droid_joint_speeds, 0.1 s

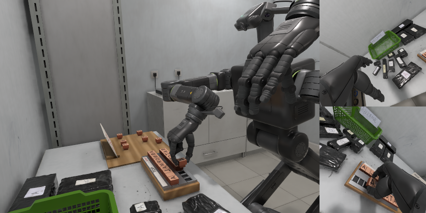R joints 94 5 -88 96 48 -92 91, 508 84 86, 0 0 -100, 100 -2 0, 13, tips 15 28 124, 16 66 125, 6 45 63, -10 43 56, -22 42 50. L joints 120 70 -73 97 85 -92 26, 497 398 336, 0 0 -100, -100 0 0, 96, tips 15 12 123, 21 -106 124, 4 -106 125, -13 -107 122, -28 -104 102. Torso joints 183. Base. Camera 808 664 415, -36 -91 -21, -92 38 -5

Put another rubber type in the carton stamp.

[-0.10, 0.02, -0.07, 0.00, -0.11, 0.06, 0.03, 1.00, 0.001, -0.016, 0.003, -0.002, 0.011, 0.005, 0.000, 0.000, 0.000, 0.000, 0.000, 0.000, 0.000, 0.000, 0.000, 0.00, 0.00, 0.00, 0.00, 0.00, 0.00, 0.00, 0.00, 0.000, 0.000, 0.000, 0.000, 0.000, 0.000, 0.000, 0.000, 0.000, 0.000, 0.000, 0.000, 0.000, 0.000, 0.000, 0.000, 0.000, 0.000, 0.00]
